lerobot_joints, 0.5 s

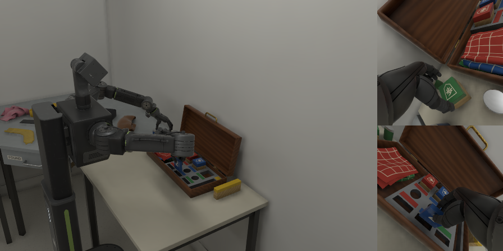R joints 93 44 -113 128 37 -72 96, 469 -113 109, 5 0 -100, 100 4 5, 10, tips 13 29 104, 17 51 105, 3 52 104, -11 50 102, -23 50 92. L joints 88 55 -106 87 88 -35 3, 600 262 90, 0 0 -100, -86 51 0, 67, tips 13 0 104, 18 -79 105, 3 -79 105, -11 -79 102, -24 -80 90. Torso joints 714. Base. Camera -367 -1466 1048, 50 75 -42, 84 -55 2
{"right_j1.pos": 92.8, "right_j2.pos": 43.6, "right_j3.pos": -112.7, "right_j4.pos": 127.8, "right_j5.pos": 36.7, "right_j6.pos": -72.4, "right_j7.pos": 96.5, "right_grip.pos": 12, "right_thumb_x.pos": 12.7, "right_thumb_y.pos": 28.9, "right_thumb_z.pos": 103.8, "right_index_x.pos": 17.2, "right_index_y.pos": 50.7, "right_index_z.pos": 104.9, "right_middle_x.pos": 3.1, "right_middle_y.pos": 51.7, "right_middle_z.pos": 104.3, "right_ring_x.pos": -10.9, "right_ring_y.pos": 50.4, "right_ring_z.pos": 101.9, "right_little_x.pos": -22.9, "right_little_y.pos": 49.6, "right_little_z.pos": 92.1, "left_j1.pos": 87.9, "left_j2.pos": 54.7, "left_j3.pos": -106.4, "left_j4.pos": 86.8, "left_j5.pos": 87.7, "left_j6.pos": -34.6, "left_j7.pos": 3.0, "left_grip.pos": 83, "left_thumb_x.pos": 12.8, "left_thumb_y.pos": 0.4, "left_thumb_z.pos": 104.3, "left_index_x.pos": 18.0, "left_index_y.pos": -78.9, "left_index_z.pos": 105.2, "left_middle_x.pos": 2.9, "left_middle_y.pos": -78.9, "left_middle_z.pos": 105.1, "left_ring_x.pos": -10.7, "left_ring_y.pos": -79.5, "left_ring_z.pos": 102.0, "left_little_x.pos": -23.5, "left_little_y.pos": -80.4, "left_little_z.pos": 89.7, "t1.pos": 714.1, "forward.pos": 0.0, "left.pos": 0.0, "turn_left.pos": 0.0}

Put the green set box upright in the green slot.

{"right_j1.pos": 91.2, "right_j2.pos": 43.4, "right_j3.pos": -113.2, "right_j4.pos": 127.0, "right_j5.pos": 34.6, "right_j6.pos": -71.9, "right_j7.pos": 97.0, "right_grip.pos": 0, "right_thumb_x.pos": 12.3, "right_thumb_y.pos": 42.6, "right_thumb_z.pos": 98.6, "right_index_x.pos": 17.3, "right_index_y.pos": 42.1, "right_index_z.pos": 101.8, "right_middle_x.pos": 3.3, "right_middle_y.pos": 50.1, "right_middle_z.pos": 103.3, "right_ring_x.pos": -10.1, "right_ring_y.pos": 47.1, "right_ring_z.pos": 101.0, "right_little_x.pos": -22.9, "right_little_y.pos": 49.5, "right_little_z.pos": 92.1, "left_j1.pos": 87.3, "left_j2.pos": 54.4, "left_j3.pos": -106.5, "left_j4.pos": 86.4, "left_j5.pos": 87.2, "left_j6.pos": -33.9, "left_j7.pos": 3.2, "left_grip.pos": 83, "left_thumb_x.pos": 12.8, "left_thumb_y.pos": 0.5, "left_thumb_z.pos": 104.4, "left_index_x.pos": 17.9, "left_index_y.pos": -78.7, "left_index_z.pos": 105.2, "left_middle_x.pos": 2.9, "left_middle_y.pos": -78.6, "left_middle_z.pos": 105.1, "left_ring_x.pos": -10.7, "left_ring_y.pos": -79.3, "left_ring_z.pos": 102.0, "left_little_x.pos": -23.0, "left_little_y.pos": -79.9, "left_little_z.pos": 89.7, "t1.pos": 714.1, "forward.pos": 0.2, "left.pos": -0.2, "turn_left.pos": 0.0}
